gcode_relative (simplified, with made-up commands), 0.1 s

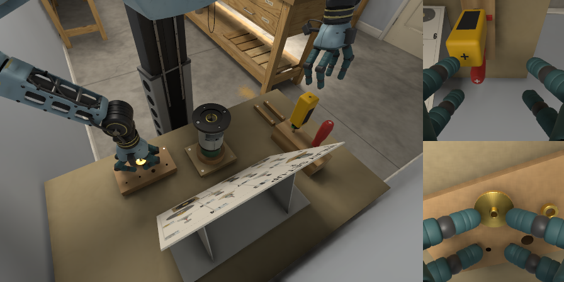R 235 -338 849, 0 0 -100, 49 87 0, 18, tips 19 -17 109, 19 17 109, -19 17 109, -19 -18 109. L 486 149 1095, 30 -6 -95, 20 98 0, 61, tips 18 38 131, 19 -39 131, -19 -38 131, -19 39 131. Base. Camera 631 -408 1442, -43 42 -80, 67 74 2

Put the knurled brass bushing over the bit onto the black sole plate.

T1 G91 G1 X0.0 Y0.0 Z0.0 A0.0 B0.0 C0.0 S9.5
T1 M100 (thumb) 0.0 2.5 0.0
T1 M100 (index) 0.0 -2.5 0.0
T1 M100 (middle) 0.0 -2.5 0.0
T1 M100 (ring) 0.0 2.4 0.0
T2 G91 G1 X0.0 Y0.0 Z0.0 A0.0 B0.0 C0.0 S60.1
